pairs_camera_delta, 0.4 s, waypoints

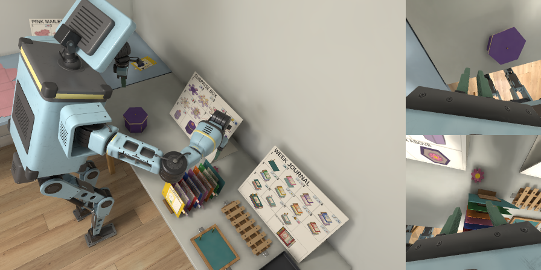R 34 89 1417, -20 73 66, 85 47 -26, 57. L -419 -274 1598, -13 67 73, 8 74 -67, 18. Base. Camera 1267, 13 -66 -74

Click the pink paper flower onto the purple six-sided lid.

R: position x=+36 y=+50 z=+61 rotation rx=-3.1 ry=+8.7 rz=+10.9 grip=+4 | L: position x=-56 y=-124 z=+4 rotation rx=-1.9 ry=+13.7 rz=+14.4 | base forward=+0 left=+0 turn_left=+0.0
